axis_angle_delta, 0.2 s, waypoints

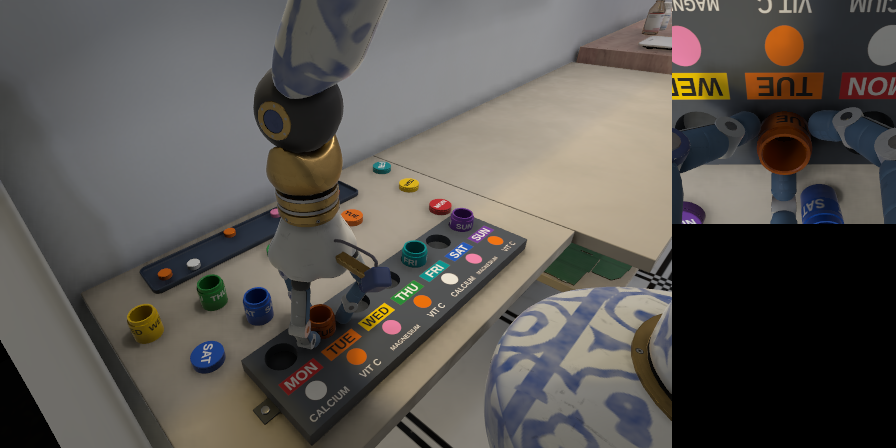R 405 139 35, 0 0 -100, 51 86 0, 37, tips 0 -26 146, 23 13 146, -23 13 147. Base. Camera 132 347 395, 62 -55 -56, -69 -72 -5

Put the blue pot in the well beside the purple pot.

position: 0.0 0.0 0.1; rotation: 0.73 -0.42 0.53 0.1; gripper: 4.1; thumb: 0.0 -0.2 0.0; index: -0.1 0.0 0.0; middle: -0.2 0.1 0.0
base: 0.0 -0.1 0.0
